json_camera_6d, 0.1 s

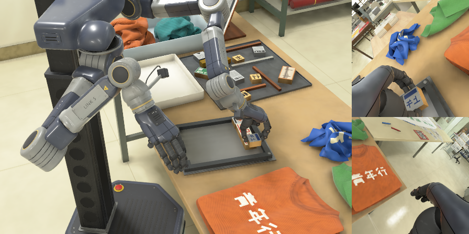R -23 95 1207, 4 80 60, 72 39 -57, 96, tips 15 -12 123, 21 106 124, 4 106 125, -13 107 122, -28 104 102. L 256 67 1544, 4 80 60, -98 14 -13, 36, tips 15 -20 124, 24 -71 125, 7 -71 125, -10 -43 56, -22 -42 51. Base. Camera 1063, -4 -80 -60
{"right": {"position": [-0.023, 0.095, 1.207], "rotation": [0.692, -0.455, 0.561, 0.721, 0.394, -0.570], "gripper": 0.096, "thumb": [0.015, -0.012, 0.123], "index": [0.021, 0.106, 0.124], "middle": [0.004, 0.106, 0.125], "ring": [-0.013, 0.107, 0.122], "little": [-0.028, 0.104, 0.102]}, "left": {"position": [0.256, 0.067, 1.544], "rotation": [0.189, 0.581, -0.792, -0.981, 0.142, -0.130], "gripper": 0.036, "thumb": [0.015, -0.020, 0.124], "index": [0.024, -0.071, 0.125], "middle": [0.007, -0.071, 0.125], "ring": [-0.010, -0.043, 0.056], "little": [-0.022, -0.042, 0.051]}, "base": [0.000, 0.000, 0.000]}

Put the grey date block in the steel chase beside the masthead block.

{"right": {"position": [-0.023, 0.095, 1.207], "rotation": [0.692, -0.455, 0.560, 0.721, 0.394, -0.571], "gripper": 0.096, "thumb": [0.015, -0.012, 0.123], "index": [0.021, 0.106, 0.124], "middle": [0.004, 0.106, 0.125], "ring": [-0.013, 0.107, 0.122], "little": [-0.028, 0.104, 0.102]}, "left": {"position": [0.257, 0.069, 1.545], "rotation": [0.192, 0.579, -0.793, -0.981, 0.144, -0.132], "gripper": 0.021, "thumb": [0.016, -0.032, 0.122], "index": [0.023, -0.066, 0.124], "middle": [0.006, -0.064, 0.123], "ring": [-0.011, -0.043, 0.056], "little": [-0.021, -0.042, 0.051]}, "base": [0.000, 0.000, 0.000]}
